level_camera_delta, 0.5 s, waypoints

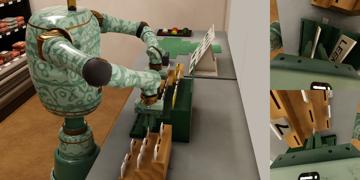R 49 672 1173, 0 100 0, -98 0 20, 4. L 97 674 1562, 0 100 1, 98 0 -21, 23. Base. Camera 778, -1 39 92, 100 1 0

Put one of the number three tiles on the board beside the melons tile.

R500460520501499500496 L500470505500499500501 B500500500
